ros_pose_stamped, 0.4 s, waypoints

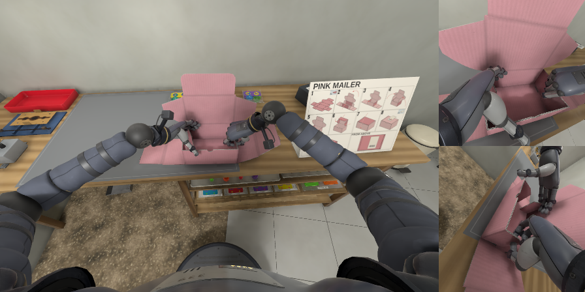R 536 -79 51, 17 -1 -99, 6 100 0, 0, tips 16 42 104, 19 56 107, 7 45 62, -10 43 56, -22 41 51. L 531 65 100, -5 -73 -68, -99 -2 10, 96, tips 15 31 112, 21 -124 112, 4 -125 114, -12 -124 110, -30 -123 86. Base. Head -2 52. Camera 120 -2 580, 62 -2 -79, -3 -100 0
right_pose: {position: {x: 0.5360, y: -0.0795, z: 0.0506}, orientation: {x: 0.031, y: 0.996, z: -0.003, w: 0.086}}
right_gripper: {position: 0.0000}
right_thumb: {thumb_x: 0.0161, thumb_y: 0.0420, thumb_z: 0.1042}
right_index: {index_x: 0.0192, index_y: 0.0565, index_z: 0.1068}
right_middle: {middle_x: 0.0067, middle_y: 0.0449, middle_z: 0.0620}
right_ring: {ring_x: -0.0099, ring_y: 0.0431, ring_z: 0.0556}
right_little: {little_x: -0.0217, little_y: 0.0414, little_z: 0.0509}
left_pose: {position: {x: 0.5313, y: 0.0655, z: 0.1003}, orientation: {x: 0.669, y: -0.628, z: 0.251, w: 0.309}}
left_gripper: {position: 0.0960}
left_thumb: {thumb_x: 0.0152, thumb_y: 0.0309, thumb_z: 0.1119}
left_index: {index_x: 0.0211, index_y: -0.1237, index_z: 0.1118}
left_middle: {middle_x: 0.0042, middle_y: -0.1248, middle_z: 0.1137}
left_ring: {ring_x: -0.0122, ring_y: -0.1244, ring_z: 0.1099}
left_little: {little_x: -0.0304, little_y: -0.1226, little_z: 0.0862}
base: {forward: 0.0000, left: 0.0000, turn_left: 0.000}
head: {pan: -0.029, tilt: 0.909}

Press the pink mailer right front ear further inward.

right_pose: {position: {x: 0.5360, y: -0.0795, z: 0.0475}, orientation: {x: 0.033, y: 0.996, z: -0.006, w: 0.085}}
right_thumb: {thumb_x: 0.0200, thumb_y: 0.0523, thumb_z: 0.0992}
right_index: {index_x: 0.0206, index_y: 0.0472, index_z: 0.1018}
right_middle: {middle_x: 0.0067, middle_y: 0.0448, middle_z: 0.0623}
right_ring: {ring_x: -0.0103, ring_y: 0.0426, ring_z: 0.0557}
right_little: {little_x: -0.0213, little_y: 0.0413, little_z: 0.0508}
left_pose: {position: {x: 0.5301, y: 0.0626, z: 0.0877}, orientation: {x: 0.666, y: -0.621, z: 0.237, w: 0.338}}
left_thumb: {thumb_x: 0.0153, thumb_y: 0.0310, thumb_z: 0.1119}
left_middle: {middle_x: 0.0043, middle_y: -0.1254, middle_z: 0.1129}
left_ring: {ring_x: -0.0318, ring_y: -0.1151, ring_z: 0.1130}
left_little: {little_x: -0.0166, little_y: -0.1220, little_z: 0.0827}
base: {forward: 0.0001, left: 0.0000, turn_left: 0.000}
